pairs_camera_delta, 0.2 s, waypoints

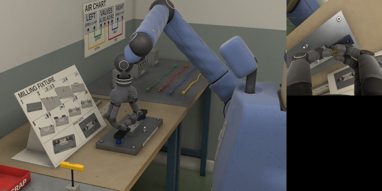R -78 125 1739, -2 95 33, -83 17 -53, 4, tips 0 -16 158, 15 10 160, -15 11 160. Base. Camera 766, 2 -94 -33

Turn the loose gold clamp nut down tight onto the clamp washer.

position x=+0 y=+1 z=+0 rotation rx=+0.1 ry=-0.3 rz=-0.1 grip=-3 thumb thumb_x=+0 thumb_y=+0 thumb_z=+0 index index_x=+0 index_y=+0 index_z=+0 middle middle_x=+0 middle_y=+0 middle_z=+0 | base forward=+0 left=+0 turn_left=+0.0
